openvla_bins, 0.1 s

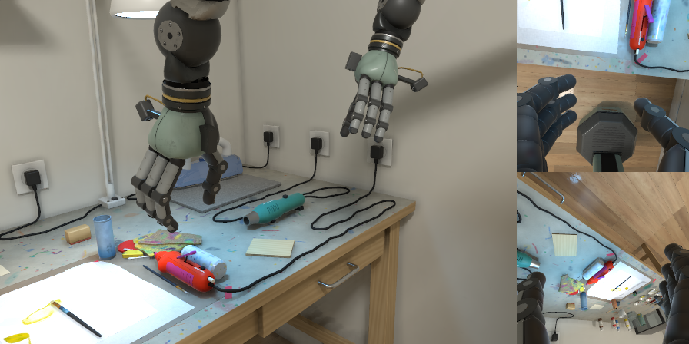R 184 -81 769, -32 94 8, 4 10 -99, 126, tips 0 -75 145, 23 74 147, 0 74 147, -23 74 147. L -104 46 576, -10 89 45, 69 -27 68, 64, tips 0 45 145, 23 -37 147, 0 -37 147, -23 -37 147. Camera 420, -4 -96 -27

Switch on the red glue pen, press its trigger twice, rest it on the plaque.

125 133 132 128 113 131 255 128 128 128 128 128 128 128 128 128 128 128 128 128 134 137 130 127 130 114 128 132 128 128 128 128 128 130 128 128 130 128
